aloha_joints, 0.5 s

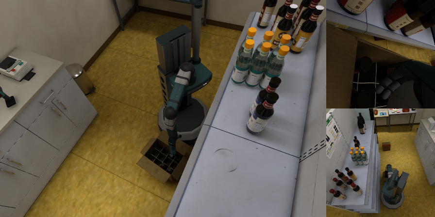R joints 55 99 85 -30 -40, 283 -340 292, -36 -15 -92, 88 -38 -28, 43, tips 15 18 125, 21 76 125, 4 76 125. Torso joints 484. Base. Camera 900 -599 2104, -49 21 -85, 53 84 -10
[0.965, 1.730, 1.487, -0.516, -0.695, 0.45, 0.015, 0.018, 0.125, 0.021, 0.076, 0.125, 0.004, 0.076, 0.125, 0.484, 0.000, 0.000, 0.000]

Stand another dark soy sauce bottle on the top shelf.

[0.962, 1.833, 1.404, -0.627, -0.697, 0.45, 0.015, 0.017, 0.125, 0.021, 0.075, 0.125, 0.004, 0.075, 0.125, 0.484, 0.000, 0.000, 0.000]
